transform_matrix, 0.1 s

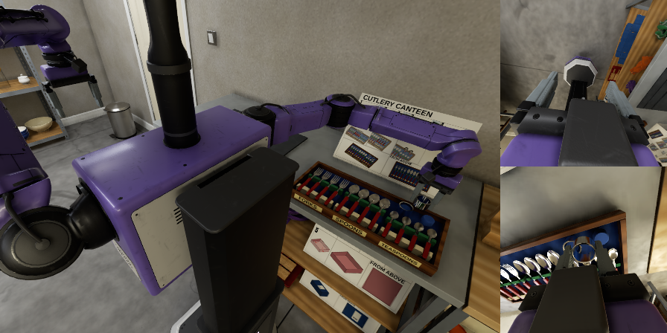R -359 -588 944, 1 1 -100, -99 11 -1, 43. L 523 39 1182, 0 0 -100, 0 -100 0, 94. Base. Camera -304 209 1486, 52 -60 -60, -74 -67 3
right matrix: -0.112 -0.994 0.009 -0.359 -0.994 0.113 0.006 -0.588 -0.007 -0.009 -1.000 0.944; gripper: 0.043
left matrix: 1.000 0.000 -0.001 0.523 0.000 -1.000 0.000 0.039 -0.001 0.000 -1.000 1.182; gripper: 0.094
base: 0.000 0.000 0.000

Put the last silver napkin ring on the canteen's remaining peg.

right matrix: -0.104 -0.995 0.002 -0.394 -0.995 0.104 0.002 -0.578 -0.002 -0.002 -1.000 0.933; gripper: 0.033
left matrix: 1.000 0.000 0.000 0.523 0.000 -1.000 0.000 0.039 0.000 0.000 -1.000 1.182
